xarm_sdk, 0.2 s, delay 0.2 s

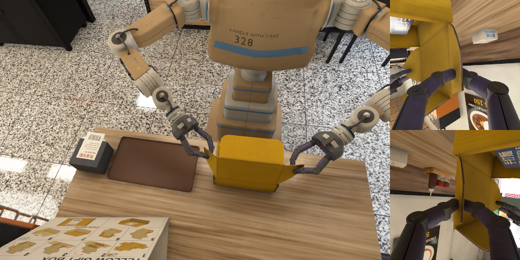R 562 -134 167, 60 71 -37, -78 61 -9, 0, tips 0 -1 143, 0 13 144. L 562 139 170, 61 -71 -36, 78 62 10, 0, tips 0 9 145, 0 -5 145. Base. Camera 874 -51 882, -48 -17 -86, -19 98 -8
right.set_servo_cartesian([562.3, -133.6, 166.7, -165.6, 67.6, -114.7])
right.set_gripper_position(0)
right.move_thumb(0.0, -0.8, 143.2)
right.move_index(0.0, 12.6, 144.5)
left.set_servo_cartesian([562.4, 139.4, 170.3, 164.8, 68.0, 114.3])
left.set_gripper_position(0)
left.move_thumb(0.0, 8.7, 145.4)
left.move_index(0.0, -4.7, 144.7)
base.move(0.0, 0.0, 0.0)

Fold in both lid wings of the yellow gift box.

right.set_servo_cartesian([538.3, -101.5, 161.6, -182.6, 70.4, -154.2])
right.move_thumb(0.0, 13.9, 134.7)
right.move_index(0.0, -11.8, 132.0)
left.set_servo_cartesian([538.9, 107.7, 163.0, 182.8, 70.7, 154.7])
left.move_thumb(0.0, -11.8, 134.1)
left.move_index(0.0, 21.4, 128.6)
base.move(0.0, -0.1, 0.0)
